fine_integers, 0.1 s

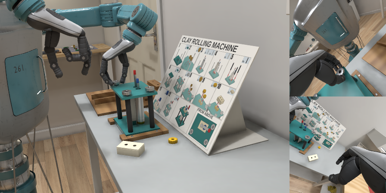R 448 -303 262, 0 0 -100, 97 26 0, 24, tips 15 19 125, 15 74 125, 6 43 74. L 447 36 152, 0 0 -100, 92 40 0, 23, tips 16 -28 124, 25 -66 126, 6 -67 126. Base. Camera 730 -923 393, -19 94 -29, 98 17 -8
44808,-30277,26241,-19162,-24880,-67,2449,1485,1940,12467,1543,7441,12532,610,4337,7407,44720,3602,15234,-17196,-26266,15,2305,1564,-2843,12447,2502,-6630,12573,635,-6667,12559,0,0,0

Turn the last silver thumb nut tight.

44767,-30248,26274,-19164,-24882,-59,2477,1500,1914,12468,1541,7444,12529,648,4403,7415,44664,3712,15279,-11343,-29278,21,2643,1562,-2645,12447,2501,-6825,12572,635,-6865,12562,-1,1,1
